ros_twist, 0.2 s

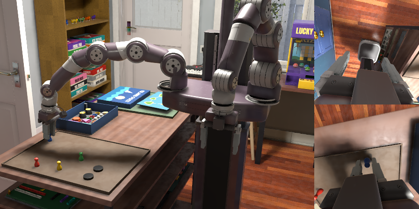R 263 -707 41, 0 -11 -99, -100 -2 0, 31. L 400 104 213, 0 0 -100, 0 -100 0, 94. Base. Camera 1451 322 738, -87 -36 -34, -39 92 2

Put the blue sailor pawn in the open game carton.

right_twist: {linear: {x: -0.001, y: -0.001, z: -0.002}, angular: {x: 0.00, y: 0.00, z: 0.00}}
right_gripper: {position: 0.000}
left_twist: {linear: {x: 0.000, y: 0.000, z: 0.000}, angular: {x: 0.00, y: 0.00, z: 0.00}}
left_gripper: {position: 0.094}
cmd_vel: {linear: {x: 0.000, y: 0.000}, angular: {z: 0.00}}
